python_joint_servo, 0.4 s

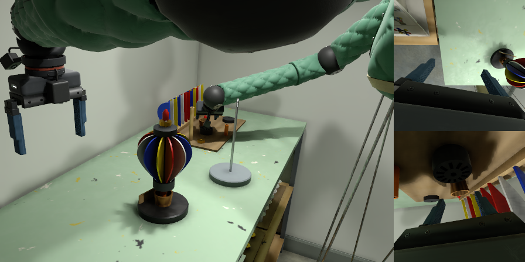R joints 45 33 -77 86 5 -88 -72, 835 -253 66, 52 -56 -64, 73 68 0, 71. L joints -4 81 -9 111 77 -82 22, 579 624 291, 0 0 -100, 0 -100 0, 110. Torso joints 930. Base. Camera 14 948 547, 55 -76 -35, -80 -60 6
right.servo_j([0.792, 0.576, -1.348, 1.505, 0.079, -1.544, -1.252])
right.gripper.move(0.071)
left.servo_j([-0.065, 1.409, -0.152, 1.939, 1.339, -1.427, 0.388])
left.gripper.move(0.110)
torso.move(0.930)
base.move(0.000, 0.000, 0.000)

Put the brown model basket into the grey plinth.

right.servo_j([0.791, 0.564, -1.347, 1.419, 0.075, -1.469, -1.257])
left.servo_j([-0.066, 1.409, -0.151, 1.939, 1.340, -1.426, 0.388])
